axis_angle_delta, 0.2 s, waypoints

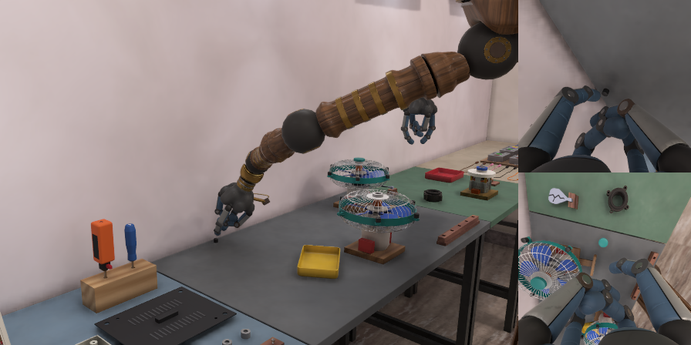R 580 -522 298, 1 0 -100, -84 54 -1, 0, tips 0 22 146, 25 0 179, 0 -24 105, -25 0 179. L 895 289 55, 44 18 -88, -82 -33 -47, 0, tips 0 -20 147, 24 0 179, 0 23 110, -24 0 179. Base. Camera -298 1415 653, 65 -72 -24, -74 -67 0

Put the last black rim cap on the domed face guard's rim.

right position: 0.0 0.0 0.0; thumb: 0.0 0.9 -1.3; index: 0.0 0.0 0.0; middle: 0.0 -0.1 0.6; ring: 0.0 0.0 0.0
left position: 0.3 0.2 -0.7; thumb: 0.0 -1.1 -1.5; index: 0.0 0.0 0.0; middle: 0.0 0.2 0.4; ring: -0.1 0.0 0.0
base: 0.0 0.0 0.0
